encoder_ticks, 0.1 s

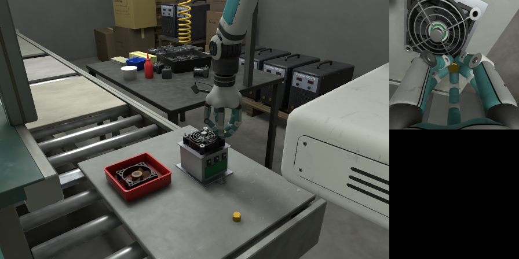R joints 18 57 93 0 31 111, 589 -176 143, 0 0 -100, -62 -78 0, 15, tips 0 -16 146, 14 -4 147, 9 12 146, -9 13 147, -15 -5 146. Torso joints 855. Base. Camera 28 453 566, 66 -60 -44, -68 -73 -1
2257,2692,3104,2044,2395,3306,15,0,-16,146,14,-4,147,9,12,146,-9,13,147,-15,-5,146,855,0,0,2048

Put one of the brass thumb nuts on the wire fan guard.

2256,2693,3103,2045,2396,3602,0,0,-6,141,-2,2,137,-1,2,138,2,0,137,0,-2,137,854,0,0,2048
